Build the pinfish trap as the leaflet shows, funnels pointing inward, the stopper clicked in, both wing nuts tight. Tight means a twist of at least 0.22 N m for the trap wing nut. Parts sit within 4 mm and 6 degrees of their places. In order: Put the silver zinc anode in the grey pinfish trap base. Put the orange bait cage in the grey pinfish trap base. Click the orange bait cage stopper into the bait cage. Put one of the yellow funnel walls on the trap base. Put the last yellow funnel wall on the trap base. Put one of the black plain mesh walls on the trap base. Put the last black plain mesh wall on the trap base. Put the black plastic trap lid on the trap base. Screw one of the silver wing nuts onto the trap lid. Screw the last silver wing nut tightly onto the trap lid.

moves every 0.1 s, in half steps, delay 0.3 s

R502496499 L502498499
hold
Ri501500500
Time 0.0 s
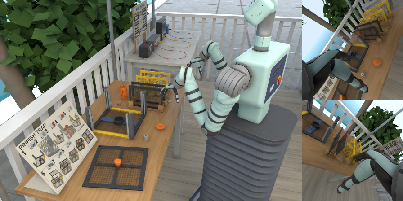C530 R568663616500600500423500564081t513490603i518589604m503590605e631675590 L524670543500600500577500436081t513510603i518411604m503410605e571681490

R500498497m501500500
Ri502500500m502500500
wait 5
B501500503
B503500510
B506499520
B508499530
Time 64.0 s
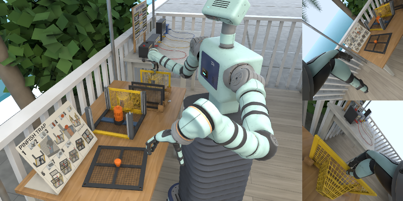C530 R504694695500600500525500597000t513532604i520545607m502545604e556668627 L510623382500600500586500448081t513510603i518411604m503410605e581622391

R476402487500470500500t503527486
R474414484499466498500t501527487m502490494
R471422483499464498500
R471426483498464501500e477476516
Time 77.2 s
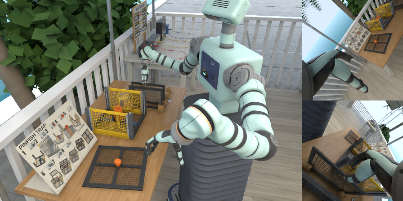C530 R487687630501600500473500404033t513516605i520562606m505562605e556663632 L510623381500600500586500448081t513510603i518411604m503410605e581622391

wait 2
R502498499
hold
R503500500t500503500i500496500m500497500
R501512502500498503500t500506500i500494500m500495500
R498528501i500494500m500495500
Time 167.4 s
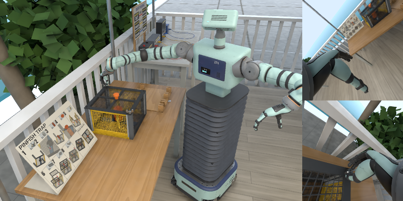C530 R417690628500600500430500572018t511523604i520553605m505554605e484653667 L617650450500600500600500501081t513510603i518411604m503410605e685631500

R501498502500502500500
R501498502500512500500
R502498503499520498500t502501500m500499500
R502498503500522500500i500501500
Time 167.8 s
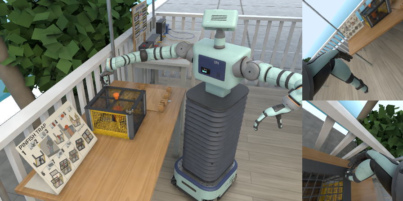C530 R417690628500600500431500572017t511524604i520552605m505554605e484653667 L617650450500600500600500501081t513510603i518411604m503410605e685631500

R501498502500520500500t501500500
R501498502500512500500
hold
Rt501500500m500499500
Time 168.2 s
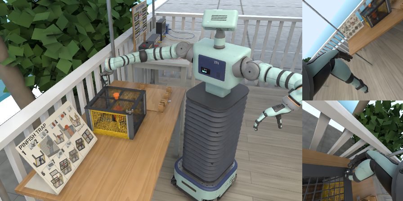C530 R417690628500600500443500582017t512524604i520552605m505554605e482653663 L617650450500600500600500501081t513510603i518411604m503410605e685631500

hold
hold
Rt501500500
hold
R501500502m500500499
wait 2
R501498502500514500500
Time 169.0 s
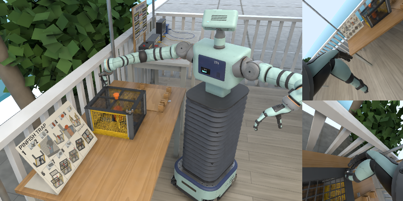C530 R417690628500600500444500583018t512523604i520553605m505554605e482653663 L617650450500600500600500501081t513510603i518411604m503410605e685631500

R500498503500528500500
R500496503500532500500m500499500
R501496502500532500500t501501500
R502498499500528500500t501502500i500499500m500498500e487460478
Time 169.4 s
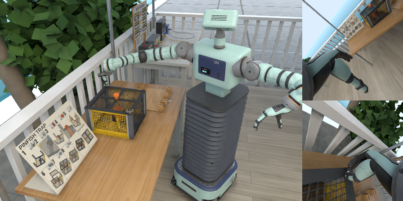C530 R417690629500600500453500588018t512523604i520553605m505554605e481653660 L617650450500600500600500501081t513510603i518411604m503410605e685631500

R502498496500524500500e483420483
R503498500500526500500t501501500m500498500e484404474
R503498505500530500500t501500500i500501500e490410461
R502498506499532498500t501499500e496424449
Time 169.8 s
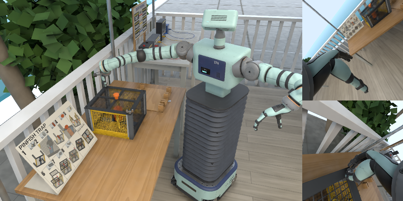C530 R417690628501600500473500596018t511524604i520552605m506556605e479643655 L617650451500600500600500501081t513510603i518411604m503410605e685631500

R500496507500532500500e499444442
R502494506500534500500e502464440
R502496506500534500500e500484437
R502496506500532500500e502496440
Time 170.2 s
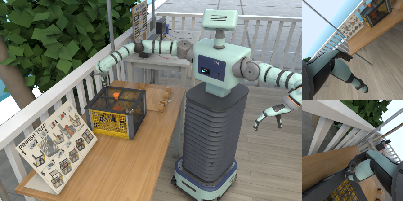C530 R417691629501600500497500600019t512523604i520553605m506555606e477627646 L617650450500600500600500501081t513510603i518411604m503410605e685631500

R503496505501532502500
R502494503501526502500
R502496503502514499500
hold
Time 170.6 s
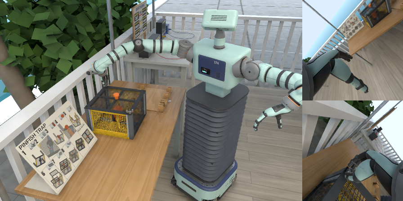C530 R417690629500600499522501598019t512522604i520553605m506555606e478624634 L617650450500600500600500501081t513510603i518411604m503410605e685631500

R502498503500500500500
hold
hold
hold
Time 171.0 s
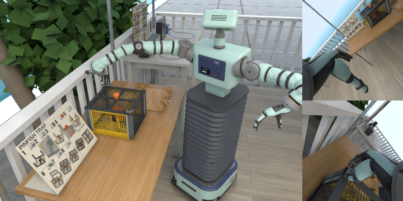C530 R417690629500600500528500596020t512522604i520553605m506555606e478626631 L617650450500600500600500501081t513510603i518411604m503410605e685631500

R504496502500498500500
Rm500499500
R504498502500498500500t500499500m500501500
R504496502500496500500i500501500
Rt500498500i500503500m500502500
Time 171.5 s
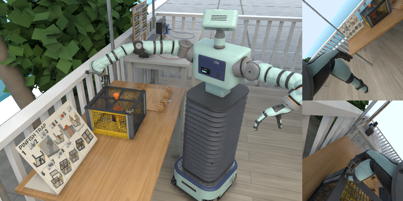C530 R417690629500600500527500596020t512522604i520553605m506555606e478625631 L617650450500600500600500501081t513510603i518411604m503410605e685631500

R504490502500498500500t500497500i500503500m500503500
R503472500t500495500i500506500m500506500
R501450502t500490500i500511500m500510499
R502424503t501493500i500510500
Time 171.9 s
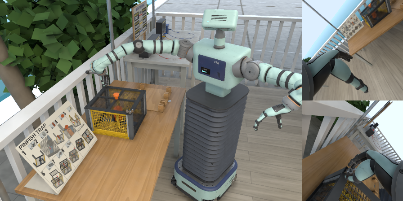C530 R417690629500600500525500597024t512520604i520555605m506557606e478624632 L617650450500600500600500501081t513510603i518411604m503410605e685631500

R502404503
R502398503500498500500
R502422503i500501500
R502464503
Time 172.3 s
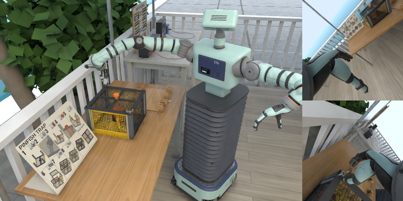C530 R417671629500600500524500597042t512512604i520566605m506567605e479615633 L617650450500600500600500501081t513510603i518411604m503410605e685631500

R501492504500500500500m499500500
hold
R501500502
R504498502500498500500t500499500i500501500
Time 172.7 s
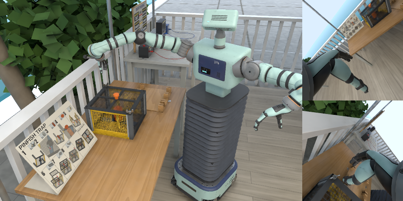C530 R417664630500600500524500597043t512512604i520567605m506567605e481610633 L617650450500600500600500501081t513510603i518411604m503410605e685631500

R504500502500492500500
R502502503500486500500
R502506503500476500500
R504508502500468500500e504486537
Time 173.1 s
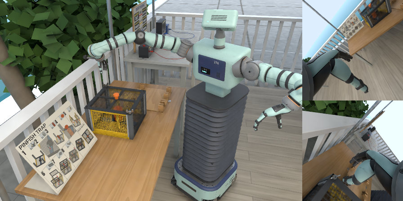C530 R417665630500600500521500598044t512511604i520567605m505567605e481609634 L617650450500600500600500501081t513510603i518411604m503410605e685631500

R504508502500464500500e500496546
R501506502500462500500e502502548
R501506502498462501500
R503508500498464501500
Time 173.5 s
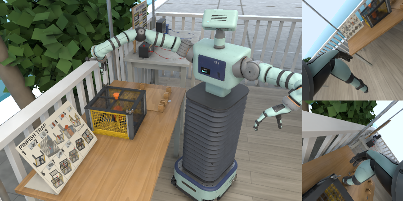C530 R417667630500600500499500600044t512511604i520568605m505567605e481606642 L617650450500600500600500501081t513510603i518411604m503410605e685631500

R504508502500464500500
R502508503500464500500
R501508502499464498500
R503508500500464500500
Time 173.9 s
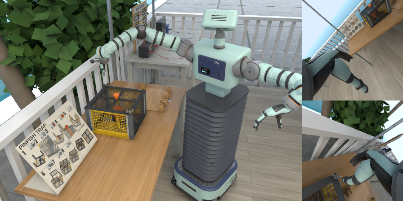C530 R417669630500600500471500596044t512511604i520568605m505567605e482606651 L617650450500600500600500501081t513510603i518411604m503410605e685631500

R504508502500462500500
R502508503498462501500
R502508503498464501500
R502508503499464498500
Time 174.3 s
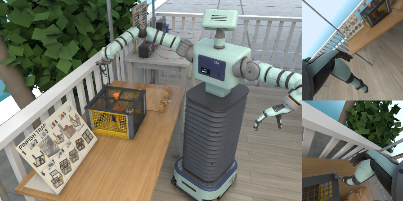C530 R418671629500600501445500583044t512511604i520568605m505567605e484606659 L617650450500600500600500501081t513510603i518411604m503410605e685631500

R501508502499464498500
R503508500500464500500
R503508500500464500500
R502508503498462501500
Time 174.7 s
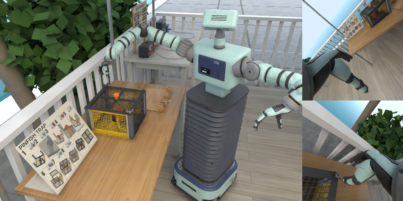C530 R418674629500600500424500565044t512511604i520568605m505567605e486608666 L617650450500600500600500501081t513510603i518411604m503410605e685631500

R502508503498462501500
R504508502500464500500
R503508500500464500500
R501508502497464500500
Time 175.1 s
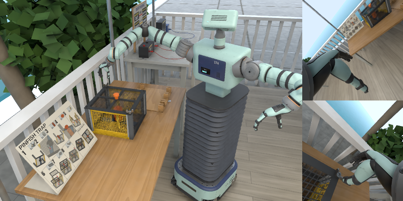C530 R418676629500600500408500540044t512511604i520568605m505567605e488609673 L617650450500600500600500501081t513510603i518411604m503410605e685631500

R501508502497464500500
R503508500500462500500
R502508503500462500500
R502508503500464500500
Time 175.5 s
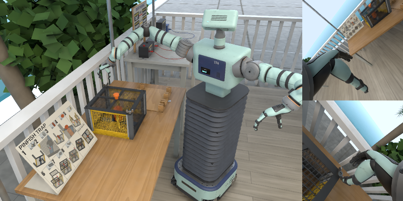C530 R418678629500600500401500513044t512511604i520568605m505567605e491611678 L617650450500600500600500501081t513510603i518411604m503410605e685631500

R501506502498468501500
R501506502498470501500
R503502500500478500500
R503500500499486498500
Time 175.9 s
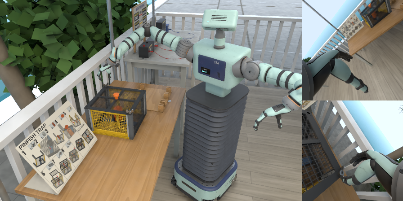C530 R418681629500600500401500486044t512511604i520568605m505567605e492612681 L617650450500600500600500501081t513510603i518411604m503410605e685631500

R501500502
R502500503500498500500
R502498503500498500500
hold
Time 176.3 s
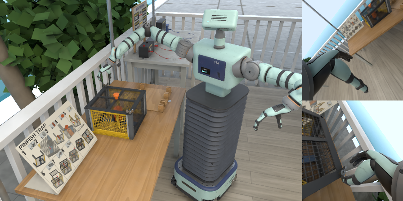C530 R418682629500600500403500474044t512511604i520568605m505567605e493612682 L617650450500600500600500501081t513510603i518411604m503410605e685631500

hold
R494502487
R486508476
R483516473
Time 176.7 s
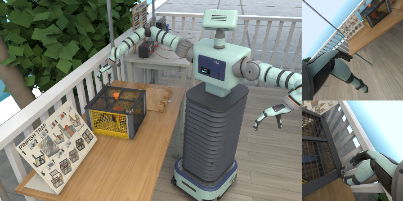C530 R418682629500600500404500473044t512511604i520568605m505567605e493612682 L617650450500600500600500501081t513510603i518411604m503410605e685631500

R485522479
R493522490e487498475
R500516497e491500484
R501508502e494504492
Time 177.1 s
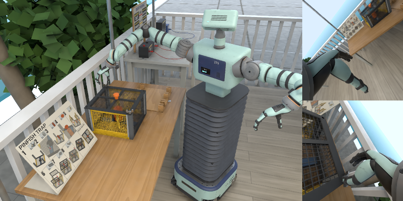C530 R415686624500600500404500473044t512511604i520568605m505567605e489613676 L617650450500600500600500501081t513510603i518411604m503410605e685631500

R500506503e495504493
R497504500e495500489
R492502496e492502486
R487500495
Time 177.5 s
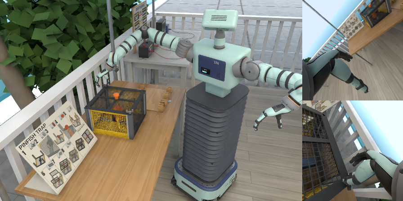C530 R414689624500600500404500473044t512511604i520568605m505567605e488613674 L617650450500600500600500501081t513510603i518411604m503410605e685631500

R481498497
R476496504
R476498514
R482498523
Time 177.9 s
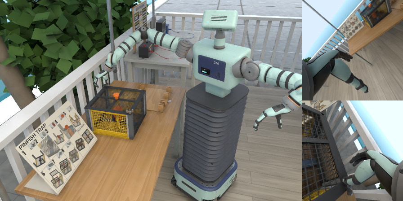C530 R411690622500600500404500473044t512511604i520568605m505567605e486614671 L617650450500600500600500501081t513510603i518411604m503410605e685631500

R486496529t499501500
R496498532t498502500
R507498534
R517498532t496502500
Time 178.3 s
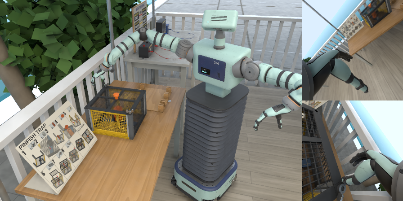C530 R407690627500600500404500473045t516510604i520568605m505567605e485615670 L617650450500600500600500501081t513510603i518411604m503410605e685631500

R526498523t494500500
R531500513t494498500
R531498503t496496500
R523498498t499495500
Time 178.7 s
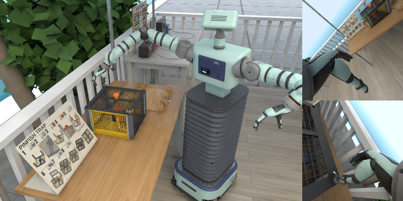C530 R410690632500600500404500474040t513515604i520568605m505567605e488614675 L617650450500600500600500501081t513510603i518411604m503410605e685631500

Rt501495500
Rt502495500
Rt503496500
Rt503496500
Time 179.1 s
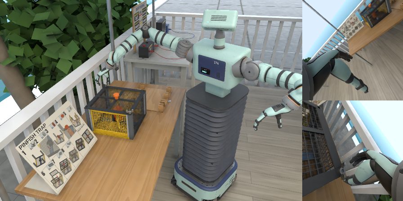C530 R414690632500600500404500473042t509513604i520568605m505567605e490614678 L617650451500600500600500501081t513510603i518411604m503410605e685631500

Rt504497500
R504496499
R508496497t504498501
R508496494t503499501
